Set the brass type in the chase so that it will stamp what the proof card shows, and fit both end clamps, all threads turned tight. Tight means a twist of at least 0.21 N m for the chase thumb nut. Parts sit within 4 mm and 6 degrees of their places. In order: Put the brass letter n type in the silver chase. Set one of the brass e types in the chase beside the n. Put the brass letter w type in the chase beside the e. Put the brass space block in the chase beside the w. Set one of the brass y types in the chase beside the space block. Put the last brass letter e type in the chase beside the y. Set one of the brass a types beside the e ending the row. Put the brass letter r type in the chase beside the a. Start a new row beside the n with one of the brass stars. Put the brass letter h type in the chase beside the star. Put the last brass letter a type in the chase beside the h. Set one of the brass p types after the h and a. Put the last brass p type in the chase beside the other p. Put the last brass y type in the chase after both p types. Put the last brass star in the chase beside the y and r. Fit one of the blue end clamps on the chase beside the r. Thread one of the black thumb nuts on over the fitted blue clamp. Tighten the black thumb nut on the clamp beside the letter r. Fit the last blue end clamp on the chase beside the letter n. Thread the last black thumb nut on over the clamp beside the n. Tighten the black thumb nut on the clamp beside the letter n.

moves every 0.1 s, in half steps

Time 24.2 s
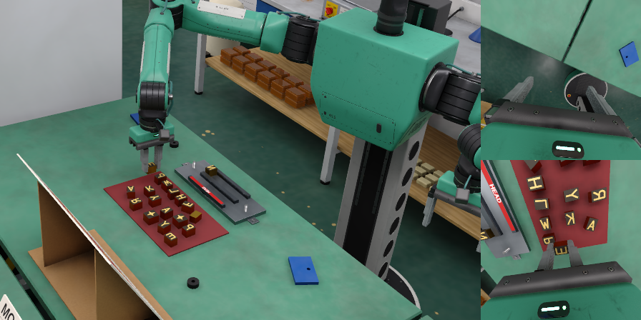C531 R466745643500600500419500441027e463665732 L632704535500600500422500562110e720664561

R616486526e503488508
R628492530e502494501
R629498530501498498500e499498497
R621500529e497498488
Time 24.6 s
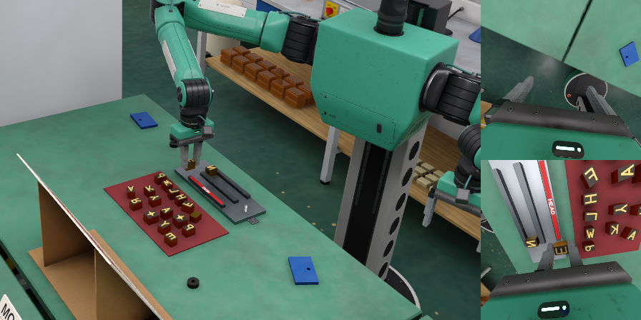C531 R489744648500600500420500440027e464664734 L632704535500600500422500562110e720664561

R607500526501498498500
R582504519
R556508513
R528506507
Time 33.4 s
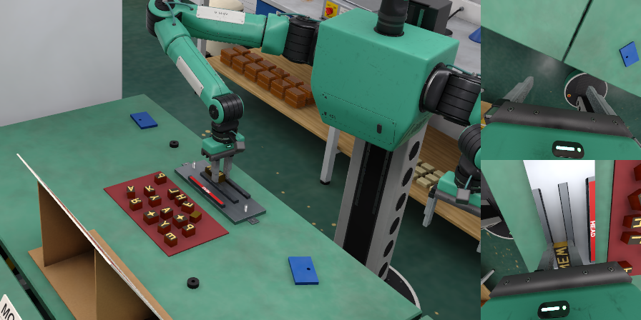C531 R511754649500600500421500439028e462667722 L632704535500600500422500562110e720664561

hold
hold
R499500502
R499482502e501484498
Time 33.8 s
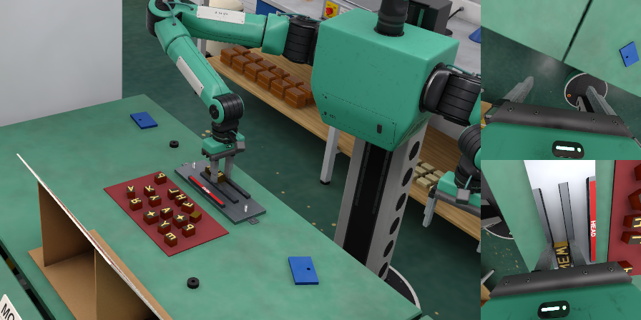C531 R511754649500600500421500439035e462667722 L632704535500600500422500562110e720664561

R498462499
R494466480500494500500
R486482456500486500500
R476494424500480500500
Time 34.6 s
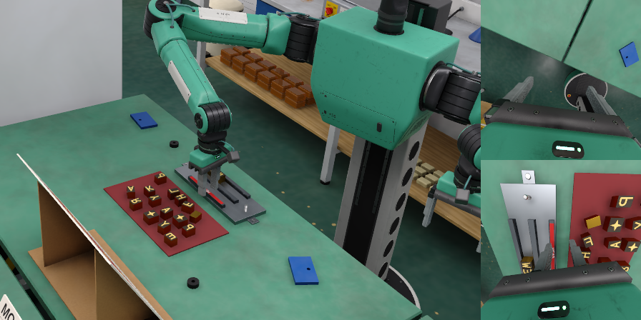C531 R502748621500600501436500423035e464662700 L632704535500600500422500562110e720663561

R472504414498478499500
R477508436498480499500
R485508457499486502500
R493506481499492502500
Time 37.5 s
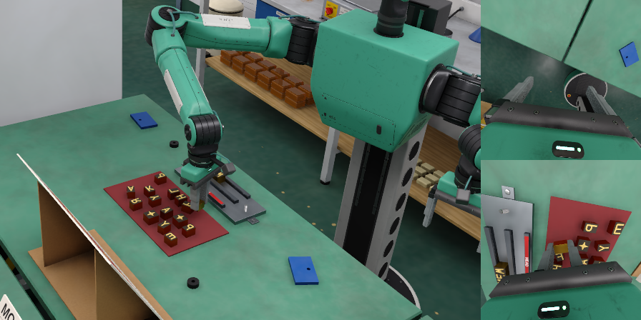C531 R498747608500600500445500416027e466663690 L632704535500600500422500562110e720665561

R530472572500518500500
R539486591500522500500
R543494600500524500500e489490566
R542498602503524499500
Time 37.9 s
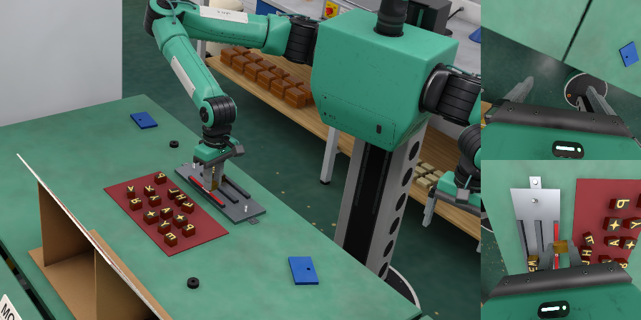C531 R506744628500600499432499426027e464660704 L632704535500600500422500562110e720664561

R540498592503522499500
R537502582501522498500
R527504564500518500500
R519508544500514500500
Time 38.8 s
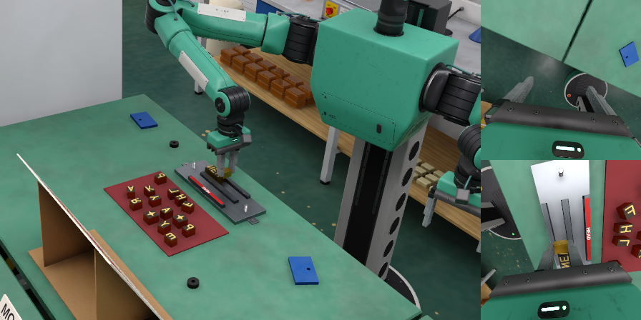C531 R514747645500600500421500439027e462663717 L632704535500600500422500562110e720664561

hold
R502498501500500500500
R502498501
hold
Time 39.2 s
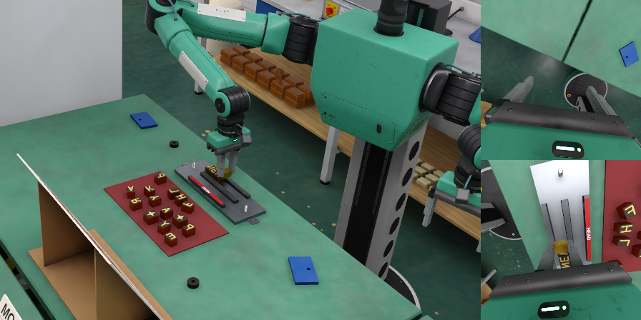C531 R514747645500600500421500439027e462663717 L632704535500600500422500562110e720664561

hold
R500516504e499502493
R499532506
R499532506500498500500
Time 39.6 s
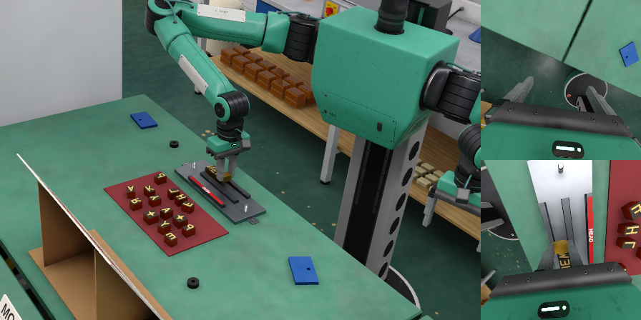C531 R514751645500600500421500439027e462664716 L632704535500600500422500562110e720663561

R497524505
R497514505
R497508505
hold
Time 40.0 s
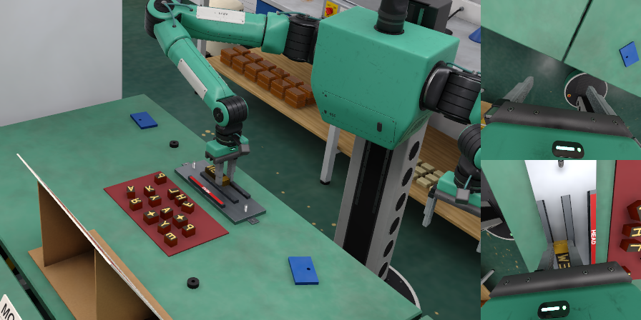C531 R513754646500600500421500438027e462666716 L632704535500600500422500562110e721663561

R499502502500500500510
R499502502500502500509
hold
hold
R499498502
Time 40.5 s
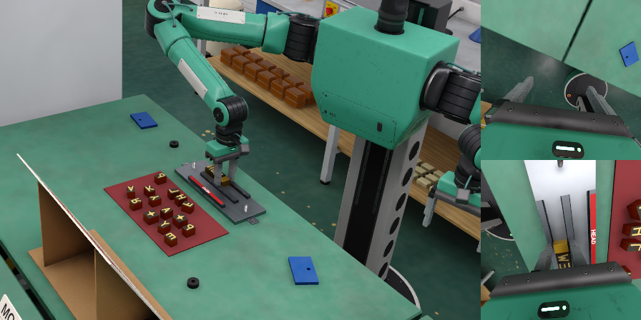C531 R513754646500600500421500439036e462666716 L632704535500600500422500562110e720663561

R499480502
R496460500
R478466490
R453484473
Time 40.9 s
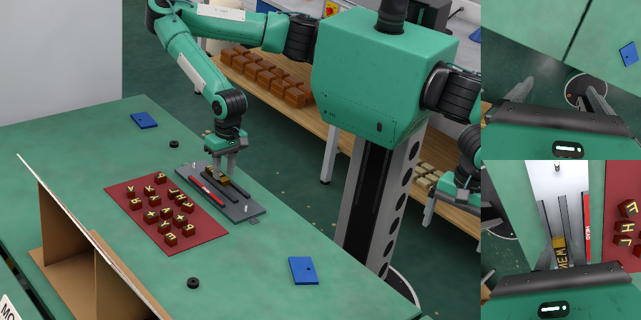C531 R511749645500600500421500439036e462664718 L632704535500600500422500562110e720663561

R420496453e502492490
R398498440e502492486
R389498434e501500474
R389498434e500506467
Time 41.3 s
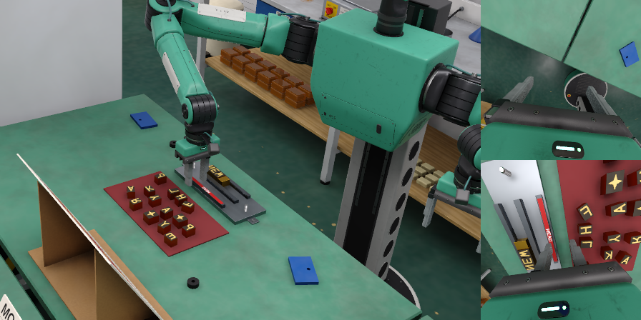C531 R491748632500600500421500439036e462663716 L632704535500600500422500562110e720664561

R398502440e501506461
R411508449e502512459
R432506461e502508468
R453508473
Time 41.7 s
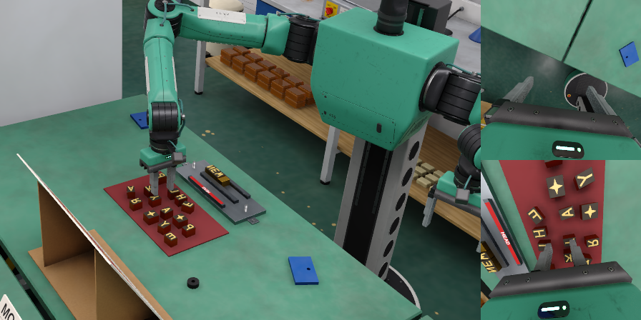C531 R472749621501600500421501439036e463664709 L632704535500600500422500562110e720664561

R477508487
R495506497
hold
hold
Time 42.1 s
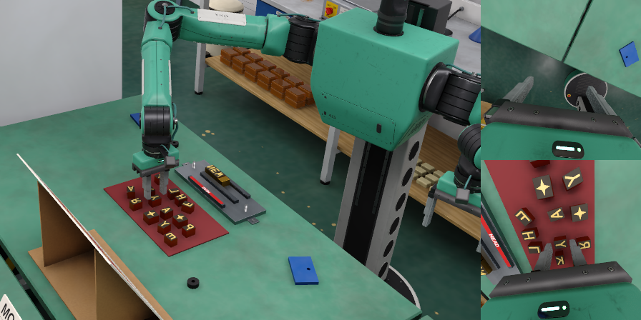C531 R469751619500600500421500439036e463665707 L632704535500600500422500562110e721664561

R499500502
hold
R501500503
hold
hold
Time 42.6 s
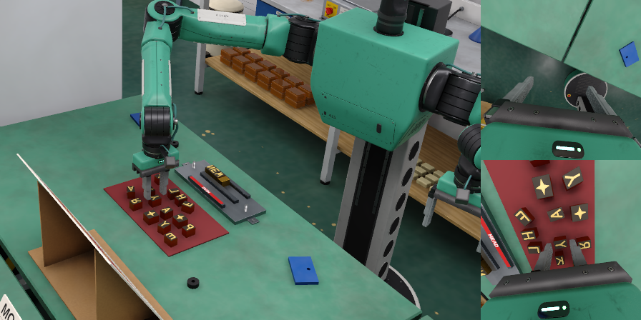C531 R469751619500600500421500439036e463665707 L632704535500600500422500562110e720664561

hold
R502514501500498500500
R504528500
R504524500
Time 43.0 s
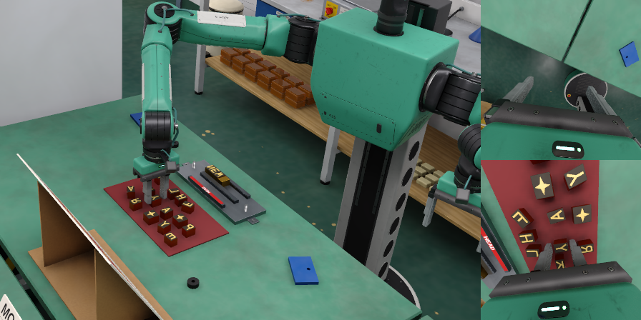C531 R469755618500600500421500438036e463666706 L632704535500600500422500562110e720664561

R502512501500500500464
R501504503
hold
hold
R501496503
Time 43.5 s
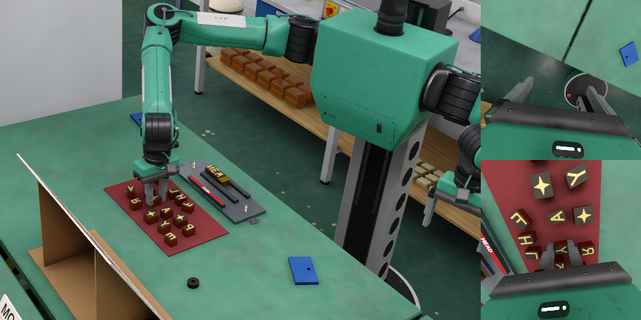C531 R469756618500600500421500438027e463667706 L632704535500600500422500562110e720664561

R499472502
R504446502
R527442513
R553456528
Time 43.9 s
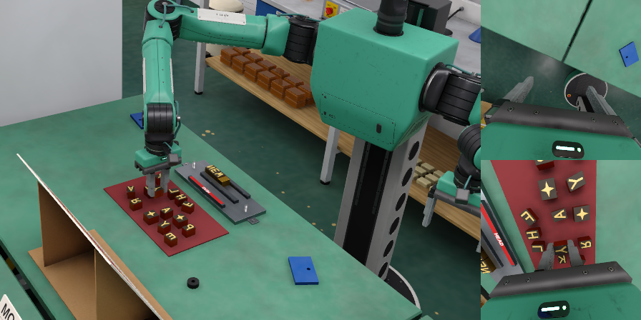C531 R471748620500600500421500438027e463664708 L632704535500600500422500562110e721664561

R585474540e500478522
R611486550
R621494557
R619496557
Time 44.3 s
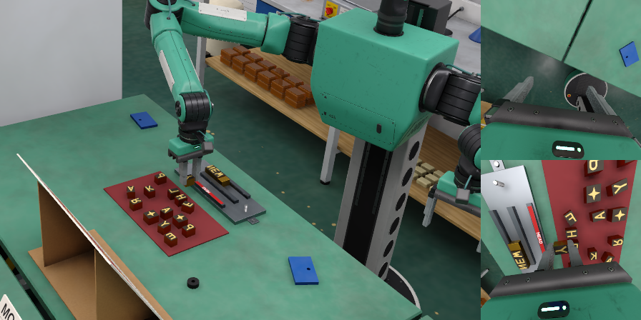C531 R493744629499600500421499438027e463661713 L632704535500600500422500562110e720664561

R612498553e501496494
R599502547e501496485
R576504536e502500481
R551508524e498504486
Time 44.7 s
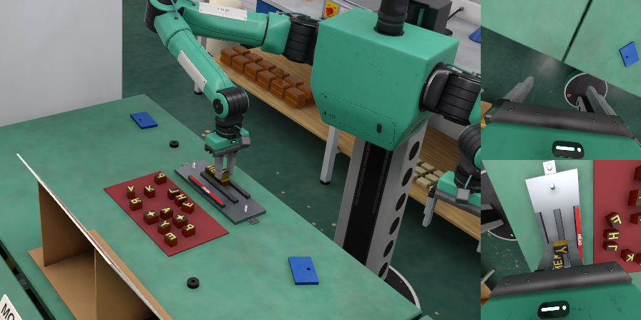C531 R514745639499600500421499438027e463660711 L632704535500600500422500562110e720664561

R526508515e502506487
hold
R501502503
R500500500
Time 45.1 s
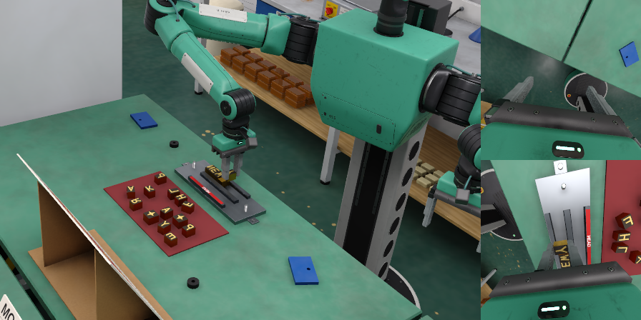C531 R517746641500600500421500438027e463661710 L632704535500600500422500562110e720664561

hold
hold
hold
R498518504500502500500
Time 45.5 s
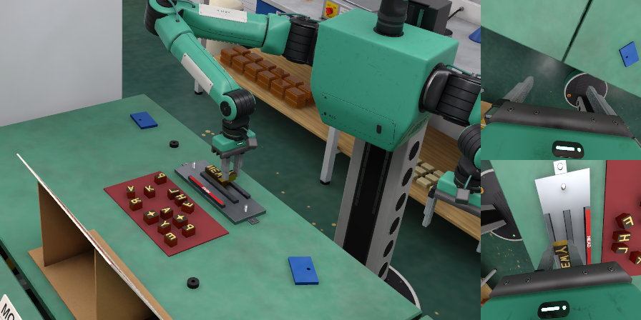C531 R517747641500600500421500438027e463661710 L632704535500600500422500562110e720664561

R497534505
R496534505
R497524505
R497514505
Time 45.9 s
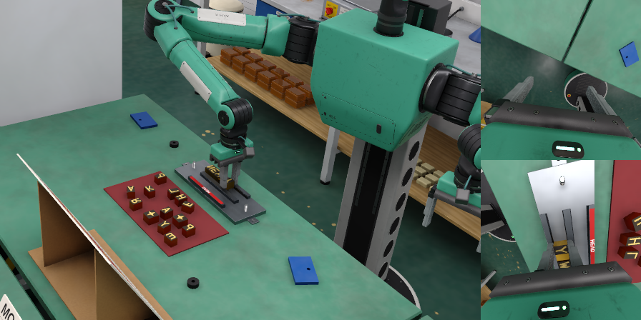C531 R516754641500600500421500439027e463665709 L632704535500600500422500562110e720664561

R497508505
hold
R498502504500500500510
R498502504500500500509
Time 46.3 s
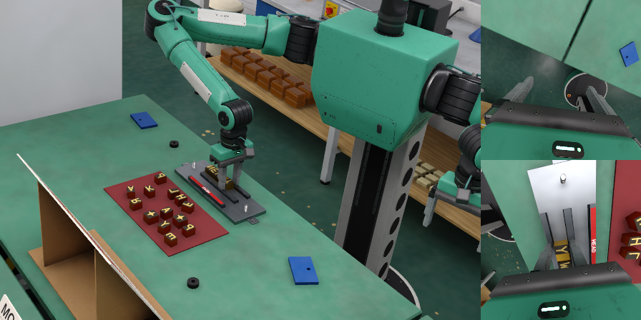C531 R516754642500600500421500439037e463665710 L632704535500600500422500562110e720664561

hold
hold
R499500502
R499482502
R498462499500504500500
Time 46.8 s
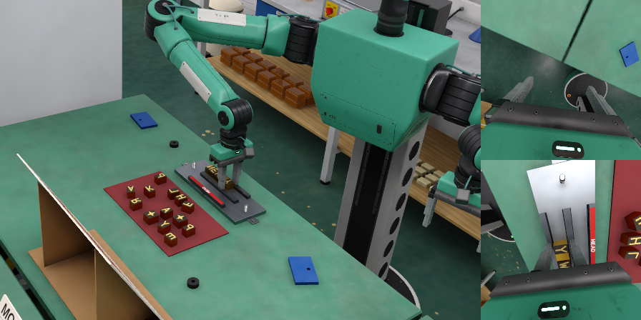C531 R516753641500600500421500439036e463665710 L632704535500600500422500562110e720664561

R489464481500520500500e503480495
R476478458500538500500e501484479
R460488430501550498500e504492460
R450490410500558500500e506498445
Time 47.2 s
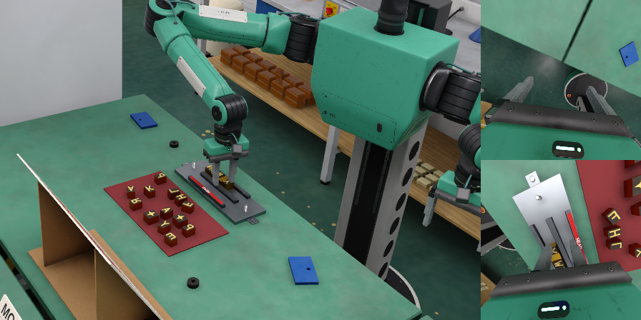C531 R511747632500600500408500460036e463661706 L632704535500600500422500562110e720663561

R447494402500562500500e510504436
R445496401500562500500e512500437
R443496400499562502500
R444496398499562502500
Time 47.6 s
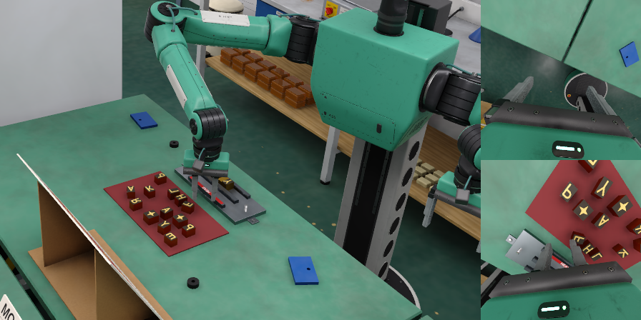C531 R499747610500600501400500506036e466662692 L632704535500600500422500562110e720664561

R445502401499560502500
R444506403499560502500
R448508409497562501500
R454512419497560501500
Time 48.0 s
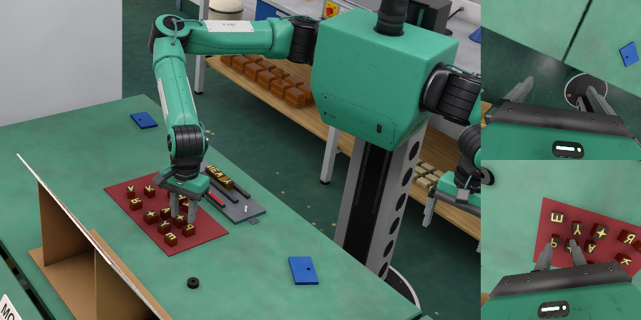C531 R488748589500600501413500550036e471666677 L632704535500600500422500562110e720664561

R467512440499550502500e527514442
R479512461499536502500
R488508483499520502500
R495506497
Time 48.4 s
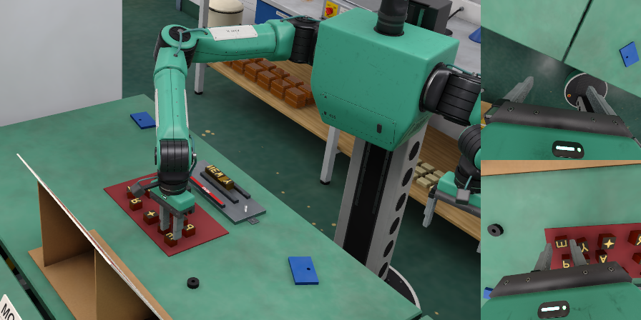C531 R482750579500600501431500572036e475668668 L632704535500600500422500562110e721664561

hold
hold
R501500503
hold
R498500504
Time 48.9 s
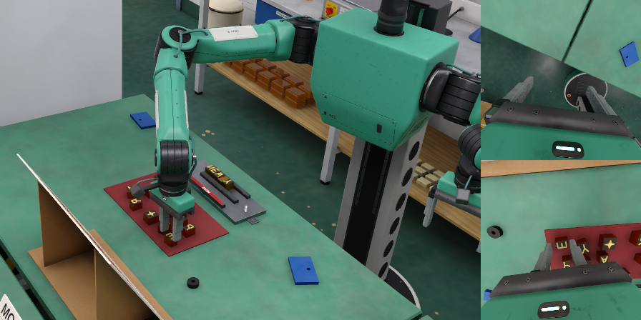C531 R482751579500600500431500572036e475668668 L632704535500600500422500562110e721664561

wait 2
R501498503
R501500503
R499514502
R496526503498502499500
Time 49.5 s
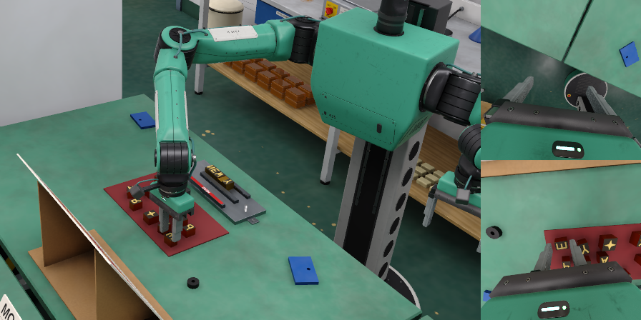C531 R482752579500600500431500572036e475669668 L632704535500600500422500562110e721664561

R498524504
R498514504500502500464
R501504503500500500500
R501500503
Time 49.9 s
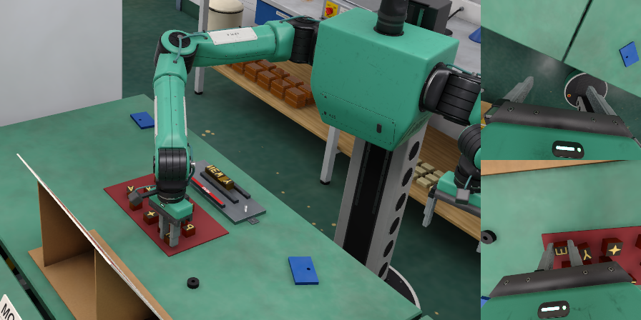C531 R482756579500600500432500573027e475671668 L632704535500600500422500562110e721664561

hold
R501496503
R501472503
R502446505500498500500
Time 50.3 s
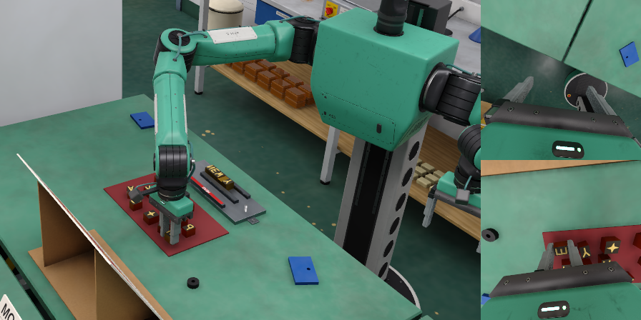C531 R482752579500600500432500573027e475670668 L632704535500600500422500562110e721664561

R512442521500480500500
R528458544500462500500
R543474567498448499500
R556486586498442499500e475478561
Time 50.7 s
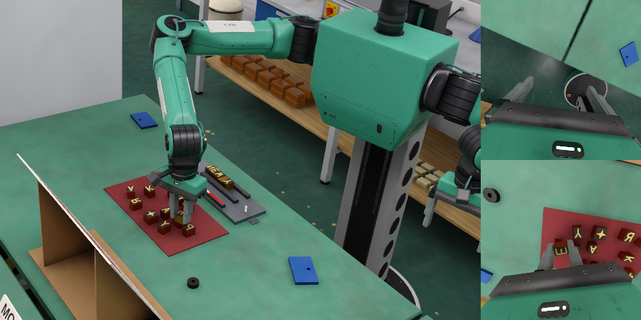C531 R489745590500600499413500549027e471664676 L632704535500600500422500562110e721664561

R561492595500438500500
R565496597503438499500
R563498596501438498500
R563498596501438498500
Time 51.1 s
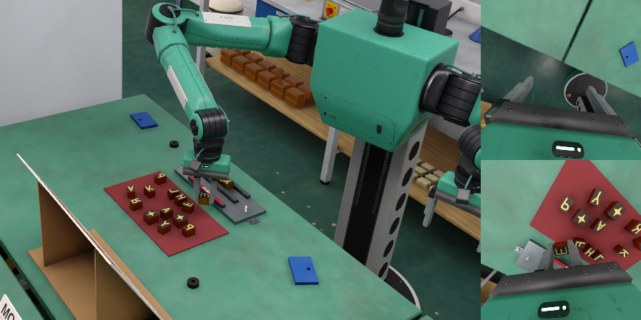C531 R502745610500600499400500505027e467661690 L632704535500600500422500562110e720664561

R563498596500438500500e488494549
R563498596500436500500e493492543
R559500590500436500500e492498540
R551502579501440498500e496502531
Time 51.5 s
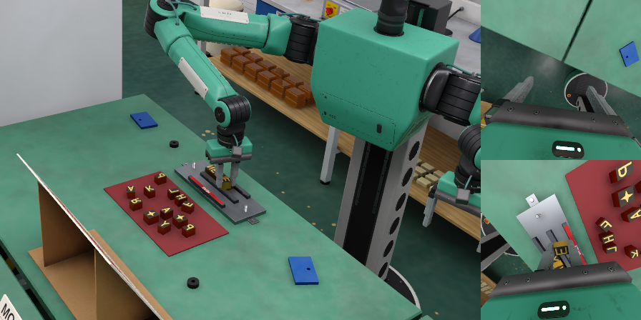C531 R515745630500600499409499458027e464660701 L632704535500600500422500562110e720664561

R538504560501450498500
R527508541500464500500
R515506520502480501500
R506506507
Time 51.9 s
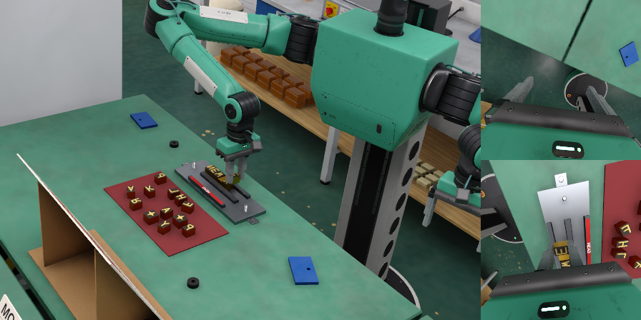C531 R520746637500600500421500439027e464661704 L632704535500600500422500562110e720664561

hold
R499500502
hold
R499500502
hold
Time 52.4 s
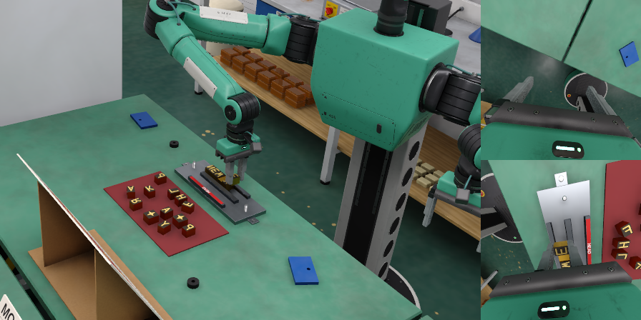C531 R520747637500600500421500439027e464661704 L632704535500600500422500562110e720664561

hold
hold
R501514503
R502530501498498499500
R499532502
